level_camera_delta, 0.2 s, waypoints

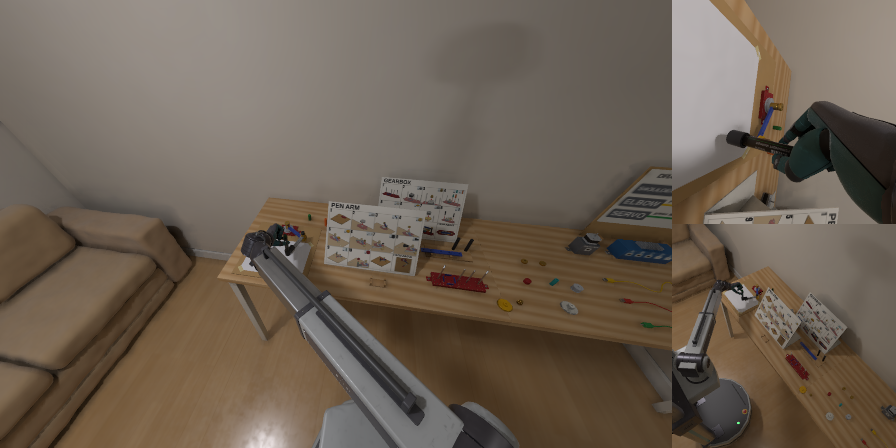R -219 723 668, 63 69 35, -51 2 86, 0, tips 15 35 122, 16 62 122, 7 33 70, -8 29 64, -17 31 57. Base. Camera 872, 0 68 73, 100 0 0

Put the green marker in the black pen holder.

R497501495510500494500t501509497i501491498m500500500r500500499l501500501
